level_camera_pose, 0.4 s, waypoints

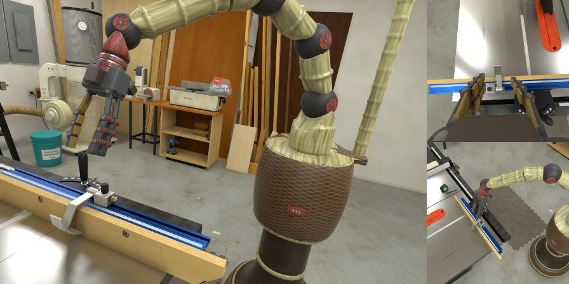R -268 191 501, -17 90 -41, -93 0 37, 64. Camera 1277, 3 30 95, 99 -11 0
R433548375483590459407500537064

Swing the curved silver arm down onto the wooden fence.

R433546377484590460407500537064
